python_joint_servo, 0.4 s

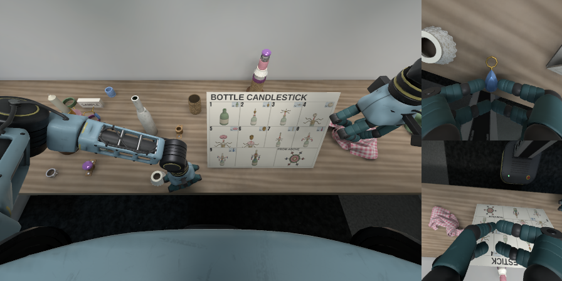R joints 54 90 -40 134 100 -100 -50, 333 -320 331, 0 0 -100, -9 100 0, 0, tips 1 1 132, 19 13 106, -19 13 106, -19 -13 105. L joints 74 32 -120 112 61 -61 -156, 315 94 29, -3 -1 -100, 39 -92 0, 15, tips 18 15 109, 19 -17 108, -19 -7 108, -19 6 108. Torso joints 778. Base. Head 0 60. Camera 119 -1 681, 50 0 -87, 0 -100 0
right.servo_j([0.947, 1.564, -0.697, 2.335, 1.740, -1.749, -0.876])
right.gripper.move(0.000)
right.move_thumb(0.001, 0.001, 0.132)
right.move_index(0.019, 0.013, 0.106)
right.move_middle(-0.019, 0.013, 0.106)
right.move_ring(-0.019, -0.013, 0.105)
left.servo_j([1.291, 0.558, -2.088, 1.961, 1.068, -1.070, -2.724])
left.gripper.move(0.015)
left.move_thumb(0.018, 0.015, 0.109)
left.move_index(0.019, -0.017, 0.108)
left.move_middle(-0.019, -0.007, 0.108)
left.move_ring(-0.019, 0.006, 0.108)
torso.move(0.778)
base.move(0.000, 0.000, 0.000)
head.move(0.001, 1.050)

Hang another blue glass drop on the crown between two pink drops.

right.move_thumb(0.001, 0.000, 0.133)
left.servo_j([1.354, 0.654, -2.162, 2.114, 0.841, -1.195, -2.566])
left.gripper.move(0.012)
left.move_thumb(0.018, 0.014, 0.108)
left.move_index(0.019, -0.014, 0.107)
left.move_middle(-0.019, -0.006, 0.108)
left.move_ring(-0.019, 0.005, 0.108)
head.move(0.001, 1.049)
